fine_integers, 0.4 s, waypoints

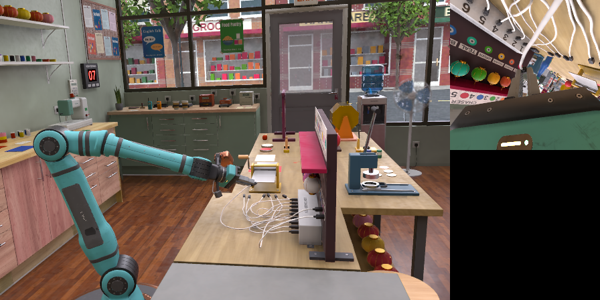R 571 222 133, 81 45 -37, -57 50 -65, 10. Camera 837 -1277 611, -23 95 -22, 97 23 -4
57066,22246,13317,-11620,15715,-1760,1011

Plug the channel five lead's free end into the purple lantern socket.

67568,11144,13814,-9230,17036,-7160,8
